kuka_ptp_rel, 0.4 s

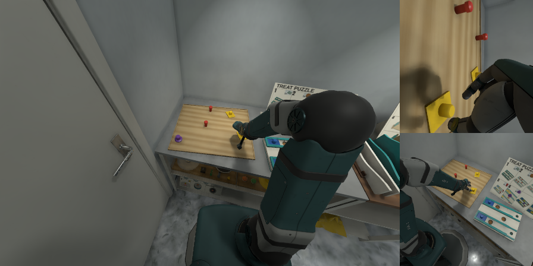R joints -2 17 130 -16 -48, 570 4 69, 35 -44 -83, 78 63 0, 22, tips 15 21 124, 15 73 125, 6 43 74. Torso joints 530. Base. Camera 17 184 678, 64 9 -76, 14 -99 0

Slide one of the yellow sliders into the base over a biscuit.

PTP_REL {A1 1.39, A2 7.19, A3 -3.76, A4 -3.16, A5 0.38}
GRIP(23.2)
